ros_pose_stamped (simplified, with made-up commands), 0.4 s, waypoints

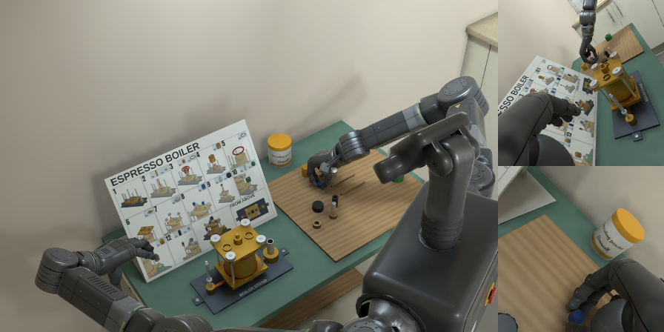R 474 -445 33, 0 0 -100, 98 -20 0, 13, tips 15 32 124, 24 60 126, 6 60 125, -10 40 66, -21 39 60. L 596 193 209, -4 -28 -96, 10 95 -28, 96, tips 15 12 123, 21 -106 124, 4 -106 125, -13 -107 122, -28 -104 102. Base. Camera -147 727 1281, 45 -60 -66, -83 -56 -6
right_pose: {position: {x: 0.4736, y: -0.4452, z: 0.0326}, orientation: {x: 0.776, y: 0.630, z: 0.000, w: 0.000}}
right_gripper: {position: 0.0127}
right_thumb: {thumb_x: 0.0150, thumb_y: 0.0324, thumb_z: 0.1244}
right_index: {index_x: 0.0237, index_y: 0.0596, index_z: 0.1258}
right_middle: {middle_x: 0.0061, middle_y: 0.0605, middle_z: 0.1255}
right_ring: {ring_x: -0.0102, ring_y: 0.0404, ring_z: 0.0657}
right_little: {little_x: -0.0214, little_y: 0.0390, little_z: 0.0595}
left_pose: {position: {x: 0.5960, y: 0.1931, z: 0.2087}, orientation: {x: -0.051, y: -0.989, z: 0.142, w: 0.012}}
left_gripper: {position: 0.0960}
left_thumb: {thumb_x: 0.0150, thumb_y: 0.0120, thumb_z: 0.1231}
left_index: {index_x: 0.0211, index_y: -0.1057, index_z: 0.1242}
left_middle: {middle_x: 0.0040, middle_y: -0.1062, middle_z: 0.1253}
left_ring: {ring_x: -0.0125, ring_y: -0.1069, ring_z: 0.1215}
left_little: {little_x: -0.0281, little_y: -0.1044, little_z: 0.1022}
base: {forward: 0.0000, left: 0.0000, turn_left: 0.000}

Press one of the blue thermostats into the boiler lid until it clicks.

right_gripper: {position: 0.0000}
right_thumb: {thumb_x: 0.0151, thumb_y: 0.0358, thumb_z: 0.1238}
right_index: {index_x: 0.0239, index_y: 0.0541, index_z: 0.1250}
right_middle: {middle_x: 0.0061, middle_y: 0.0569, middle_z: 0.1251}
right_ring: {ring_x: -0.0102, ring_y: 0.0404, ring_z: 0.0658}
right_little: {little_x: -0.0211, little_y: 0.0390, little_z: 0.0596}
left_pose: {position: {x: 0.5960, y: 0.1930, z: 0.2087}, orientation: {x: -0.051, y: -0.989, z: 0.142, w: 0.011}}
